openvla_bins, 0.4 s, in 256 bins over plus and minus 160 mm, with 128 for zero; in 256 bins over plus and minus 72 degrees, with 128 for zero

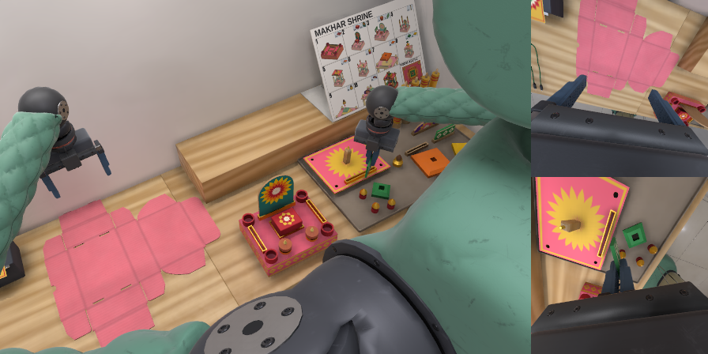R 307 -49 1246, 3 67 74, 90 30 -31, 4. L -425 8 994, 4 67 74, 83 -43 35, 110. Base. Camera 1043, -4 -67 -74

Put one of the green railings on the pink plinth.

67 160 98 127 113 111 0 128 128 128 128 128 128 255 128 128 128
